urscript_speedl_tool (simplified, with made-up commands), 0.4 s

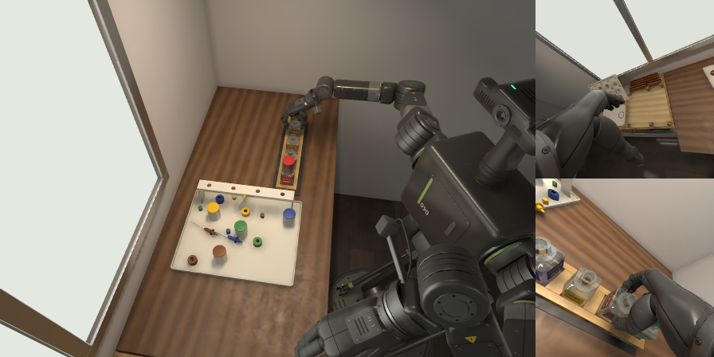R 112 1058 1106, 0 100 0, -99 0 15, 45, tips 15 14 125, 24 74 126, 6 73 126, -11 42 56, -22 42 51. L 106 594 140, 0 100 0, 96 0 28, 96, tips 15 12 123, 21 -106 124, 4 -106 125, -13 -107 122, -28 -104 102. Base. Camera 1154, 0 79 61, 100 0 0

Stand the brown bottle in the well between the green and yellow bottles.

right: speedl(in_tool([0.001, 0.002, 0.023, 0.00, 0.00, 0.00]), a=5)
right: rq_move(176)
right: set_thumb([0.000, 0.000, 0.000])
right: set_index([0.000, 0.000, 0.000])
right: set_middle([0.000, 0.000, 0.000])
right: set_ring([0.000, 0.000, 0.000])
right: set_little([0.000, 0.000, 0.000])
left: speedl(in_tool([0.000, 0.000, 0.000, 0.00, 0.00, 0.00]), a=5)
left: rq_move(0)
left: set_thumb([0.000, 0.000, 0.000])
left: set_index([0.000, 0.000, 0.000])
left: set_middle([0.000, 0.000, 0.000])
left: set_ring([0.000, 0.000, 0.000])
left: set_little([0.000, 0.000, 0.000])
set_base([0.000, 0.000, 0.000])
